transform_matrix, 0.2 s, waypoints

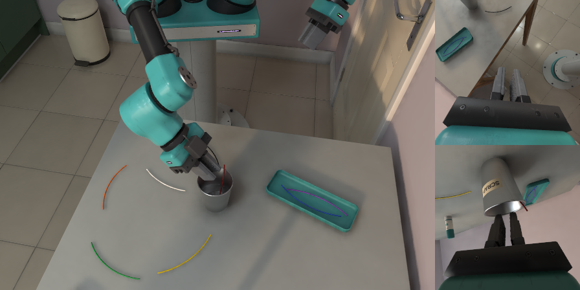R 883 10 121, 29 62 -73, -82 56 14, 13. L 562 284 211, 34 -55 -76, -94 -21 -27, 13. Camera 1354 -2 768, -64 4 -77, 7 100 -1
right matrix: -0.497 -0.816 0.294 0.883 -0.555 0.559 0.616 0.010 -0.667 0.143 -0.731 0.121; gripper: 0.013
left matrix: 0.009 -0.942 0.336 0.562 -0.806 -0.206 -0.555 0.284 0.592 -0.266 -0.761 0.211; gripper: 0.013

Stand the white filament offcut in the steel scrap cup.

right matrix: -0.507 -0.806 0.304 0.874 -0.558 0.576 0.598 -0.007 -0.657 0.134 -0.742 0.142
left matrix: 0.009 -0.942 0.336 0.562 -0.806 -0.206 -0.554 0.284 0.591 -0.266 -0.761 0.211
